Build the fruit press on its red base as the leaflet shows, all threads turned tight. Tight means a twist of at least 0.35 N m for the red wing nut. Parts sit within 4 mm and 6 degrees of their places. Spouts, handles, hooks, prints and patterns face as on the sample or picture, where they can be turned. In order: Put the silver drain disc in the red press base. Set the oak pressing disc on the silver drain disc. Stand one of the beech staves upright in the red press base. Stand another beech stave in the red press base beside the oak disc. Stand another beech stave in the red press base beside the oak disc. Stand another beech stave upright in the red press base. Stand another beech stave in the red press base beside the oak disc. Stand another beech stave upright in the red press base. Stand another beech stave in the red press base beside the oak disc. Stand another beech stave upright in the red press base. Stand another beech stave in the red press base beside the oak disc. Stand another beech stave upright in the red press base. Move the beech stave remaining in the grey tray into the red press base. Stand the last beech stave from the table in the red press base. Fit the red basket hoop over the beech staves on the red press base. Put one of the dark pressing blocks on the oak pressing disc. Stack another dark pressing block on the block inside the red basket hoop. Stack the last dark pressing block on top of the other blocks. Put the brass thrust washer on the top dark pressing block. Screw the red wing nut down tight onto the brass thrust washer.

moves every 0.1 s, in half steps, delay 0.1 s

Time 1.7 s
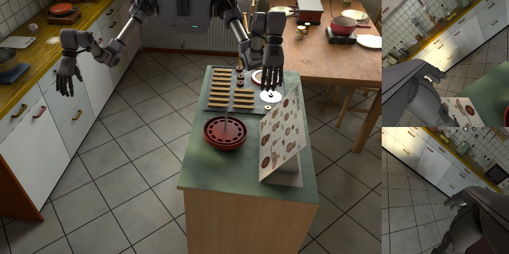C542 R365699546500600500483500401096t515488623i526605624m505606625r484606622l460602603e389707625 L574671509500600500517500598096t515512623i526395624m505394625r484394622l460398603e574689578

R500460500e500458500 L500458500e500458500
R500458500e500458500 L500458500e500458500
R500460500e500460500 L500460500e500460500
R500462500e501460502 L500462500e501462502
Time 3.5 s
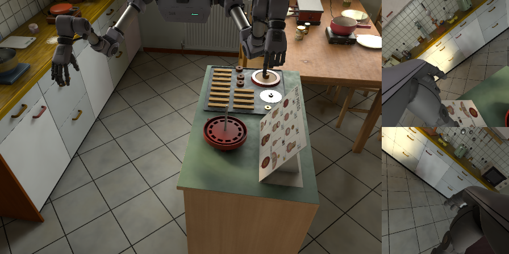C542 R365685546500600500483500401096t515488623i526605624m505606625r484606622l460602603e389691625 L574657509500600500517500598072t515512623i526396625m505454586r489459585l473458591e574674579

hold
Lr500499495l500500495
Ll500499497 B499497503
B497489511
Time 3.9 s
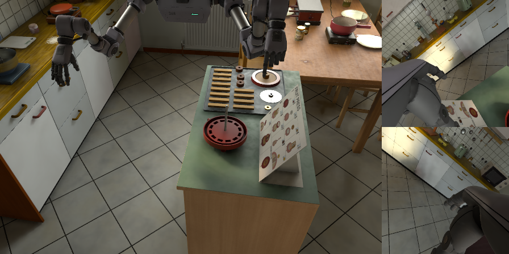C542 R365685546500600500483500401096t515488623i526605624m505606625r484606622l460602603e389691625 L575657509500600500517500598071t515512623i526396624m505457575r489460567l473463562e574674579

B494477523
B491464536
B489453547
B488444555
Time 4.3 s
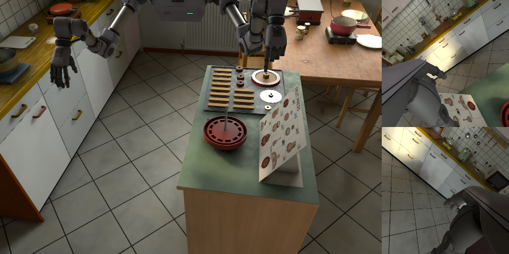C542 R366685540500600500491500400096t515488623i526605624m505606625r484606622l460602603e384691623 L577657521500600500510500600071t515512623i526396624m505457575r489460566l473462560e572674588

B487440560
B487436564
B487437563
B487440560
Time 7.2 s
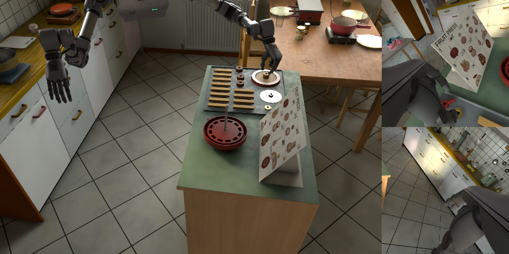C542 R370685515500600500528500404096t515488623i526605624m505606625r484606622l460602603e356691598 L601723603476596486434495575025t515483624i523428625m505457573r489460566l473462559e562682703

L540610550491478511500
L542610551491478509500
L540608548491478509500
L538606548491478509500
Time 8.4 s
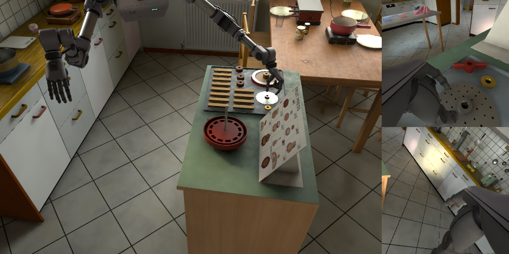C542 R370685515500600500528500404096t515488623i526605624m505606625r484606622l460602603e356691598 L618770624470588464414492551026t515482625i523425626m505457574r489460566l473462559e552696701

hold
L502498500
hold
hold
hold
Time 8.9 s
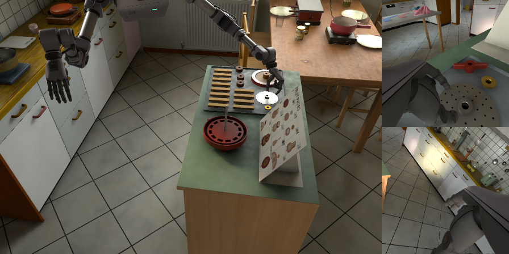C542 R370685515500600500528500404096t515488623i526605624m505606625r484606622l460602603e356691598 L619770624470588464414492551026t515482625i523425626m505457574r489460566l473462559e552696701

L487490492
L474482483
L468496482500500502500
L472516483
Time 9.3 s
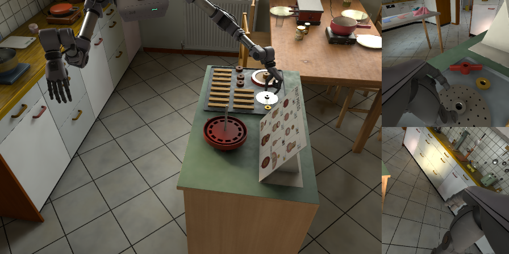C542 R370685515500600500528500404096t515488623i526605624m505606625r484606622l460602603e356691598 L615768622470588464414492551026t515482625i523425626m505457574r489460566l473462559e551696703

L483518490
hold
hold
hold
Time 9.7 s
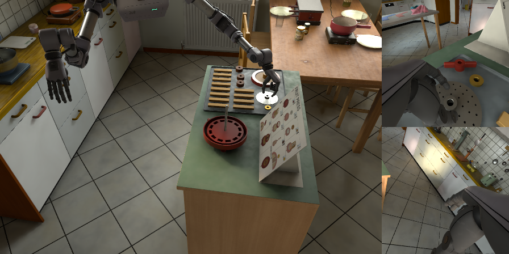C542 R370685515500600500528500404096t515488623i526605624m505606625r484606622l460602603e356691598 L612770620469588464414491551026t515482625i523425626m505457574r489460566l473462559e549699703

hold
L500518500t500496500i500503500
L500534498t500494500i499505500
L498530498502500500500
L500512498t500495500i499505500
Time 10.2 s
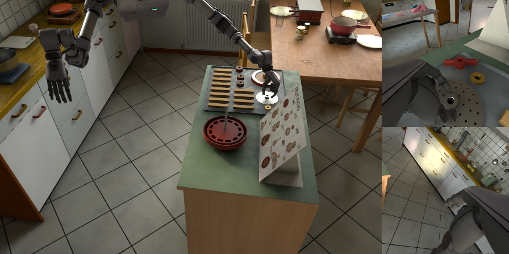C542 R370685515500600500528500404096t515488623i526605624m505606625r484606622l460602603e356691598 L612774620469588464414491551022t515479625i523427626m505457574r489460566l473462559e548700700

L500504502t500495500i499505500
L498506502500500500500t500500499i499505500
Li499505500
Lt500501500i499506500
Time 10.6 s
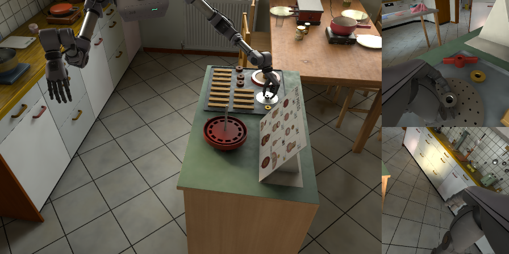C542 R370685515500600500528500404096t515488623i526605624m505606625r484606622l460602603e356691598 L612775620470588464414492551017t515476625i522432626m505457574r489460566l473462559e548701699

Li499506500
Li499507499
Li499507500
Li499506500
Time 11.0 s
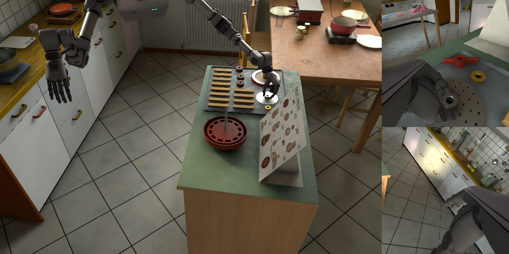C542 R370685515500600500528500404096t515488623i526605624m505606625r484606622l460602603e356691598 L613775620470588464414492551016t515478625i522438626m505457574r489460566l473462559e548701699

Lt501493499i500505498
Lt501483496i499513494m500500497r500500498l500500498
Lt502475493i498521490r500500497
Lt502474492i498523489m500500497l500500497
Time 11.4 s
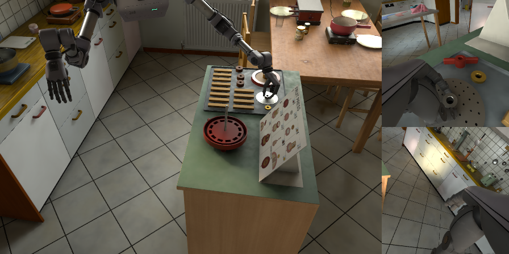C542 R370685515500600500528500404096t515488623i526605624m505606625r484606622l460602603e356691598 L613775620470588464414492551013t515477625i522440626m505457574r489460566l473462559e548701699

Li498524489m500500497r500500497
Lm500500497r500500497l500500498
Lm500500497l500500498
Lm500500497r500500497l500500498
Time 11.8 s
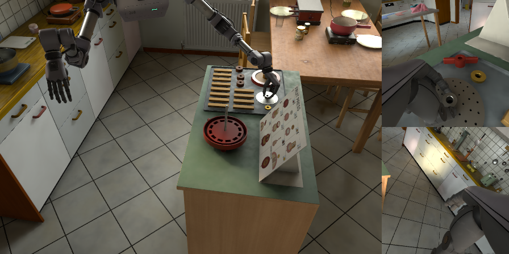C542 R370685515500600500528500404096t515488623i526605624m505606625r484606622l460602603e356691598 L612775620470588464414491551012t515475624i522440625m505457569r489460561l473462556e548701699

hold
L496502502m500500497r500499497l500499498
L496500502
L498496500m500500497r500499498l500499498
L500488500
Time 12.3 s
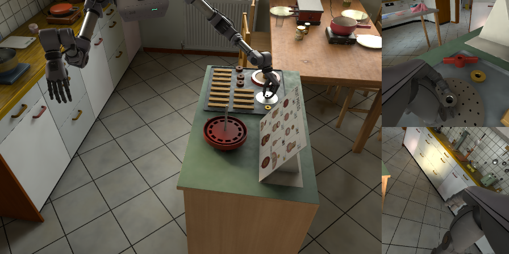C542 R370685515500600500528500404096t515488623i526605624m505606625r484606622l460602603e356691598 L612775620470588464414491551011t514475624i522440625m505456565r488459558l473462553e548701699

L500476500
L500468500t506479494i498521491m500499499r500499499l500499499
L500464500t507487497i499514495
L500464500t507488498i499513496r500499499l500499499
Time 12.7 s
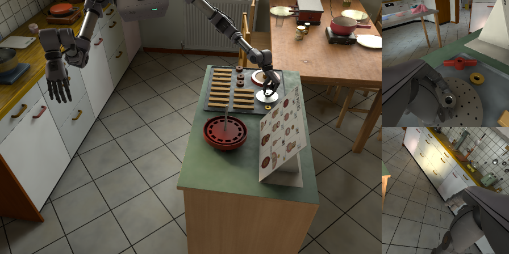C542 R370685515500600500528500404096t515488623i526605624m505606625r484606622l460602603e356691597 L612771620470589465414491551011t511474624i522441625m505456563r488458556l473461552e549699702

L502466500t506486497i499515494m500499499l500499499
L500480500t504483496i499518493r500499500
Lt503480494i498520491
Lt503477493i498522490
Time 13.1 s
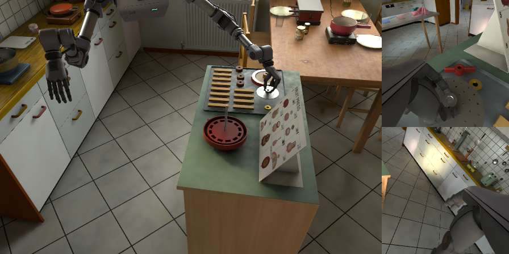C542 R370685515500600500528500404096t515488623i526605624m505606625r484606622l460602603e356691598 L612765620470589465414491551013t515475624i522440626m505455562r488457556l472460551e551696706

Lt504475492i498524488
L498498496t506475493i498524489
L485488480
L469474459
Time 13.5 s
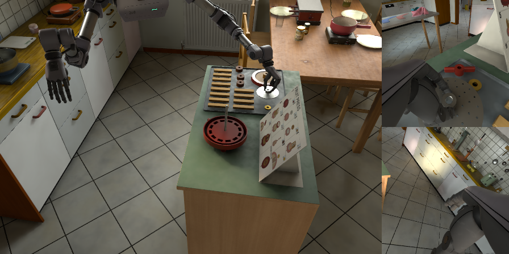C542 R370685515500600500528500404096t515488623i526605624m505606625r484606622l460602603e356691598 L612765620470588465414491551012t512474624i522441625m505455562r488457556l472460551e551696706

L452454439
L441436431
L437422429
L437418431500500502500
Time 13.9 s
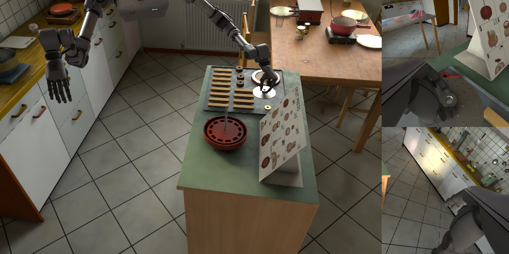C542 R370685515500600500528500404096t515488623i526605624m505606625r484606622l460602603e356691598 L602756608470589465414491551012t513474624i522441626m505455562r488457556l472460551e549698705

L435418429
L433422426
L430430420
L430438418t507476492
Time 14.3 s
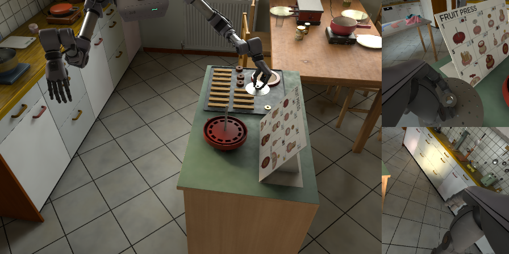C542 R370685515500600500528500404096t515488623i526605624m505606625r484606622l460602603e356691598 L588739593469588465414491550012t513474624i522441626m505455562r488457556l472460551e546703697

L427444414
L425450412500502502500
L423456409
L424462406
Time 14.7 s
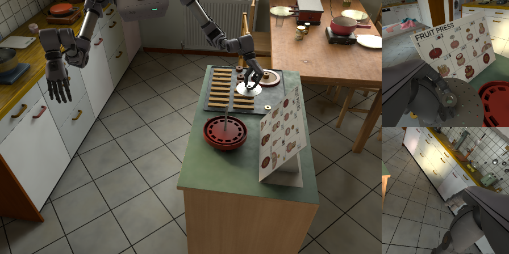C542 R370685515500600500528500404096t515488623i526605624m505606625r484606622l460602603e356691598 L573727575469588465415490551012t514474624i522440626m505455562r488457556l472460551e534710675

L424470404
L424476404
L422482405
L429490412
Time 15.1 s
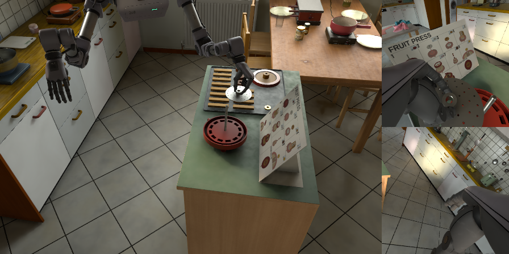C542 R370685515500600500528500404096t515488623i526605624m505606625r484606622l460602603e356691598 L557720555468588465415489551012t514474624i522440626m505455562r488457556l472460551e516709651

L443502428500500502500
L460512450
L481512474
hold
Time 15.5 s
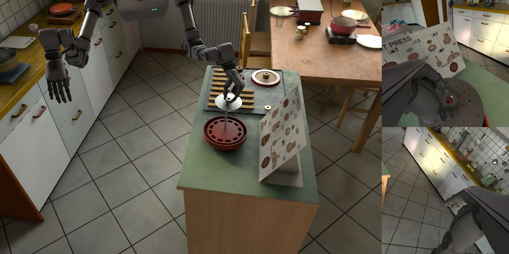C542 R370685515500600500528500404096t515488623i526605624m505606625r484606622l460602603e356691598 L544720540467588466415488551012t514474624i522440626m505455562r488457556l472460551e504704638

hold
Lt507476492
hold
L500502500502498500500
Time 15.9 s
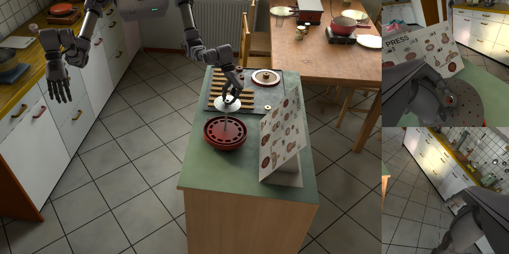C542 R370685515500600500528500404096t515488623i526605624m505606625r484606622l460602603e356691598 L544721539467588466415489551012t514474624i522440626m505455562r488457556l472460551e504703637

L500504500504498500500
L500506498
L500508498
L500510500
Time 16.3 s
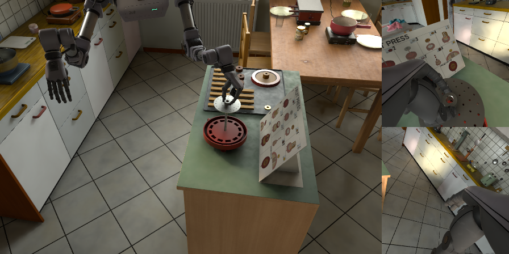C542 R370685515500600500528500404096t515488623i526605624m505606625r484606622l460602603e356691598 L544722539468589467414488550012t515475624i522440626m505455562r488457556l472460551e503703637

L500510500
L500510500
L500510500
hold
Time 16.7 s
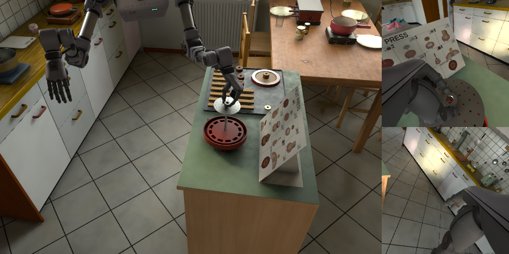C542 R370685515500600500528500404096t515488623i526605624m505606625r484606622l460602603e356691598 L544724539468589467414488550012t515475624i522440626m505455562r488457556l472460551e503703637

hold
hold
L500526500
L500556500
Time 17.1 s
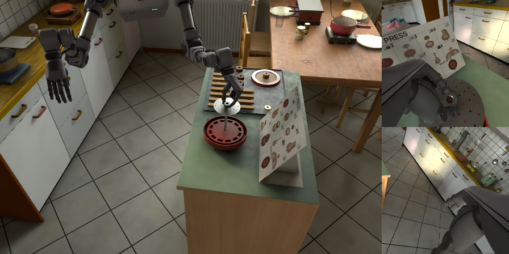C542 R370685515500600500528500404096t515488623i526605624m505606625r484606622l460602603e356691598 L543725539468589467414488550012t515475624i522440626m505455562r488457556l472460551e503704638

L500586502
L500596500
L500602500
L500598500
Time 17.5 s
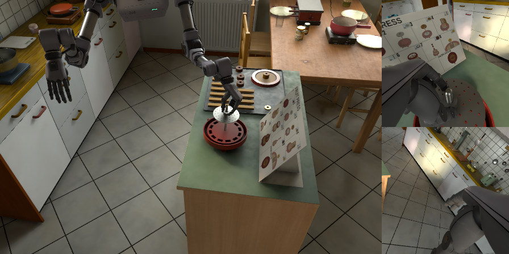C542 R370685515500600500528500404096t515488623i526605624m505606625r484606622l460602603e356691598 L543740539468589467415488550013t516476624i521441625m505455562r488457556l472460551e502706640

L502588500
L500578500t504474493
L500550498
L500530500
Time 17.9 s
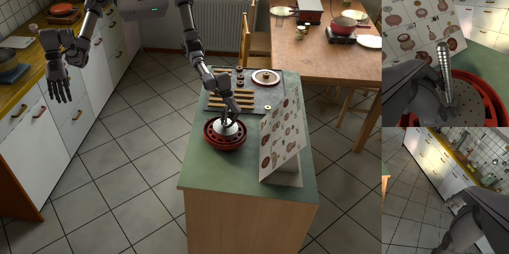C542 R370685515500600500528500404096t515488623i526605624m505606625r484606622l460602603e356691598 L543760539468589467415488550013t516476624i521441625m505455562r488457556l472460551e502706641

hold
L500504500
hold
hold
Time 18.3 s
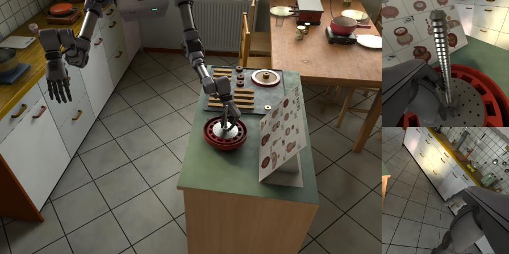C542 R370685515500600500528500404096t515488623i526605624m505606625r484606622l460602603e356691598 L543764539468589467414488550012t514475625i521441625m505455562r488457556l472460551e502706640

L500500500t504480495i498518492
L500502500t501493499i499506498
Lt500501500i500499500
hold
Lt501500500i500499500
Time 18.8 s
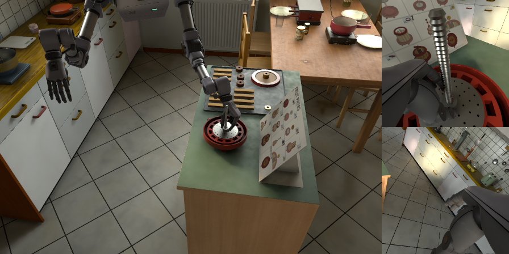C542 R370685515500600500528500404096t515488623i526605624m505606625r484606622l460602603e356691598 L543764539468589467414488550015t514477625i522440626m505455562r488457556l472460551e502706640

L500498500t501500500
L502480502t501503500i500497500
L507462507t501505499i501491499m500501503r500501503l500501502
L530466529500494500500t500507499i501487499m500502507r500502506l501502505
L555482552500486498500t500507500i501487500m500501508r500503507l501502506
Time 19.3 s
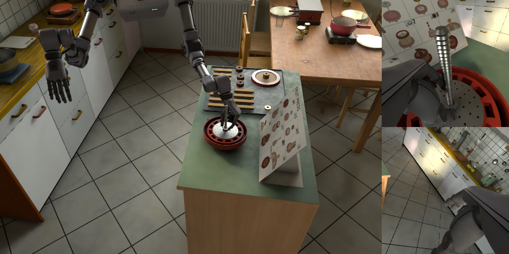C542 R370685515500600500528500404096t515488623i526605624m505606625r484606622l460602603e356691598 L544760539468589467414488550019t515480625i522436626m505455563r488457556l472460551e503707641

L575494570500482498500t500508500i501489500m500501507r500502506l500502506
L584496577498480498500i501492500m500500505r500501504l500501504
L590496578498478498500m500500504r500500503
L592496582500478498500t501500500
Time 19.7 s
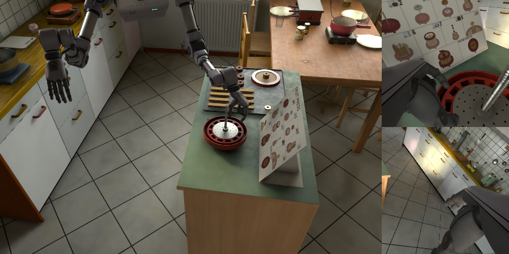C542 R370685515500600500528500404096t515488623i526605624m505606625r484606622l460602603e356691598 L559757552473589462409489540034t515488624i523421625m505457572r489460564l473463558e509712652

L592496578500478498500t500499500l500500501
L594496577500478498500
L594498575500478498500
L593496573500478498500
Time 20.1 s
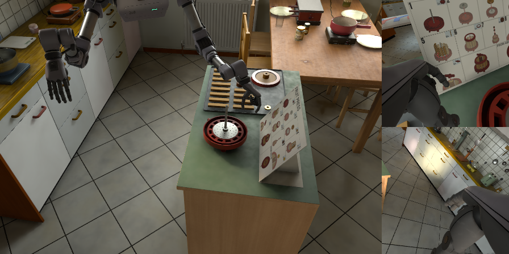C542 R370685515500600500528500404096t515488623i526605624m505606625r484606622l460602603e356691598 L579756569481589458403491524036t515489624i524419625m505457574r489460566l473463559e520714665

L594498575500478498500
L583498571500482498500
L565500559500486498500
L547500541500488498500
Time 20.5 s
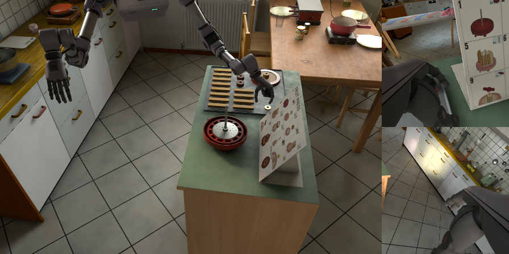C542 R370685515500600500528500404096t515488623i526605624m505606625r484606622l460602603e356691598 L598756584489589455401492509036t515488624i524419625m505457574r489460566l473463560e531712676

L525500521
hold
hold
hold
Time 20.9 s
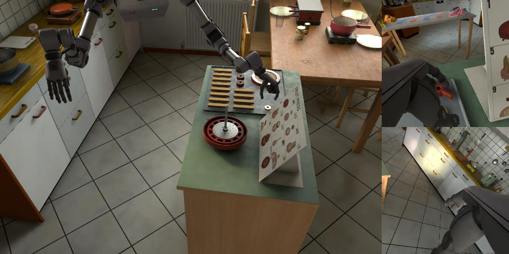C542 R370685515500600500528500404096t515488623i526605624m505606625r484606622l460602603e356691598 L605756590492589455400493504036t515488624i524419625m505457574r489460566l473463560e535710680

hold
hold
B502498503
B506492513
B512483528
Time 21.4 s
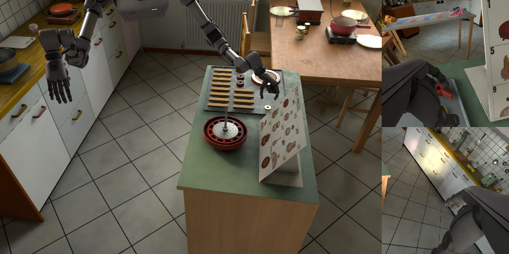C542 R371685515500600500528500404096t515488623i526605624m505606625r484606622l460602603e356691597 L605756591492589455400493503036t515488624i524419625m505457574r489460566l473463560e534710679

B518474543
B523466555
B527461564
B530457570
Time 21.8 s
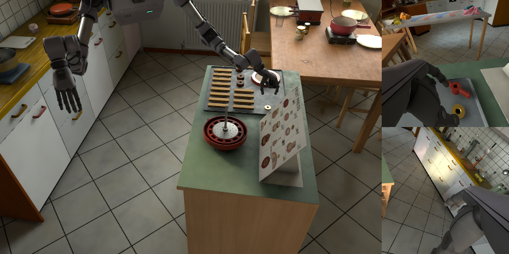C542 R386685497500600500541500409096t515488623i526605624m505606625r484606622l460602603e360691579 L608756604498589454401493490036t515488624i524419625m505457574r489460566l473463560e527710682

B532456573
B532456573
B531458570
B528462564
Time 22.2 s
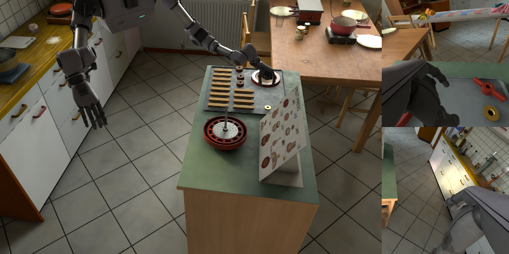C542 R414685472500600500560500420096t515488623i526605624m505606625r484606622l460602603e371691548 L608756625508589454405493469036t515488624i524419625m505457574r489460566l473463560e513710684

B524467554
B518475542
B511483528
B505492513
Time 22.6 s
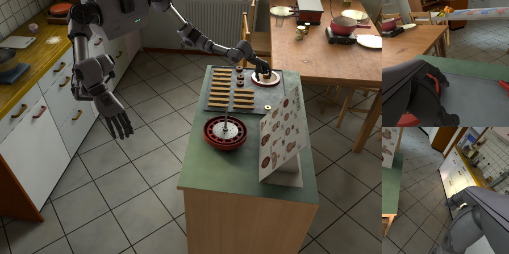C542 R437685459500600500571500429096t515488623i526605624m505606625r484606622l460602603e384691526 L605756639515589456411493455036t515488624i524419625m505457574r489460566l473463560e501710683

hold
hold
hold
hold
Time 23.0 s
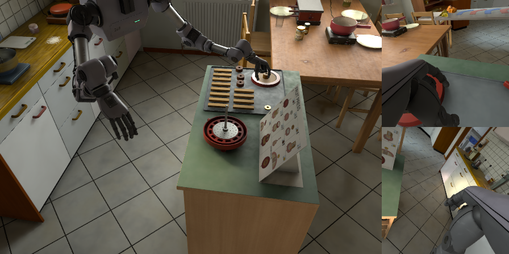C542 R439685459500600500572500430096t515488623i526605624m505606625r484606622l460602603e386691523 L605756640515589457411493454036t515488624i524419625m505457574r489460566l473463560e500710683

hold
L508504523500496500500
L517510546500492500500
L525518574501486498500
L532524588499482497500
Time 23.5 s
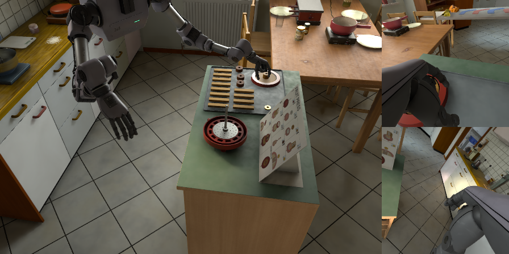C542 R438685459500600500572500430096t515488623i526605624m505606625r484606622l460602603e386691523 L607757645517589457413493452036t515488624i524419625m505457574r489460566l473463560e501709685

L535528597501482498500
L535526591501482498500
L528522573501484498500
L520514550501488498500
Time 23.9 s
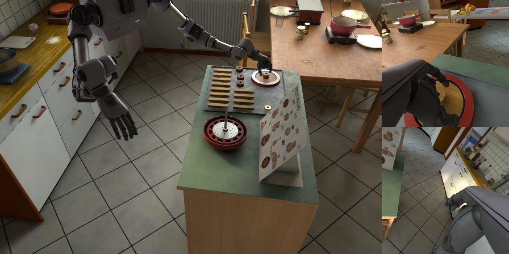C542 R439685459500600500572500430096t515488623i526605624m505606625r484606622l460602603e386691523 L614762664523588460420494441036t515488624i524419625m505457574r489460566l473463560e504706690

L511506526
hold
L500502500
hold
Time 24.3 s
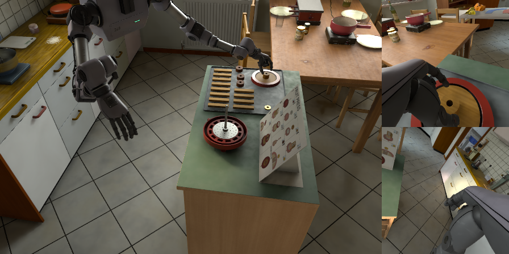C542 R438685459500600500572500430096t515488623i526605624m505606625r484606622l460602603e386691523 L617764671526588461423495437036t515488624i524419625m505457574r489460566l473463560e506704690

hold
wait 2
L498500499
hold
hold
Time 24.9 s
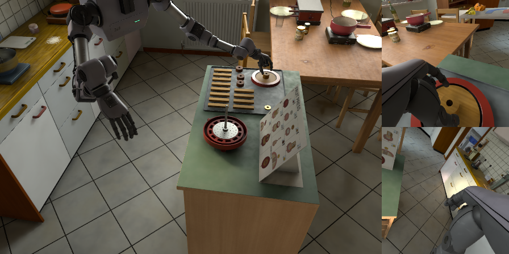C542 R439685459500600500572500430096t515488623i526605624m505606625r484606622l460602603e386691523 L617764671526588461423495437036t515488624i524419625m505457574r489460566l473463560e506704689

hold
L501528503t500499500i500502500
L502550505498500499500t500495500i499505500
L501542503
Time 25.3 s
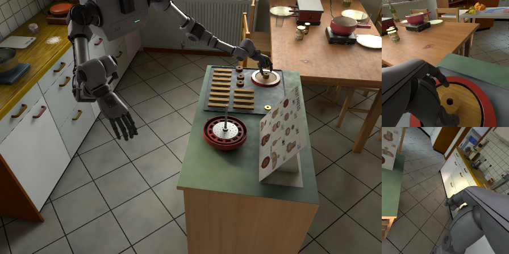C542 R439685459500600500572500430096t515488623i526605624m505606625r484606622l460602603e386691523 L617768671526588461423494437035t515488624i524420625m505457574r489460566l473463560e506705688

Li499505500
L500502500t500497500i499504500
L498502499t500497500
Lt500496500i500504500
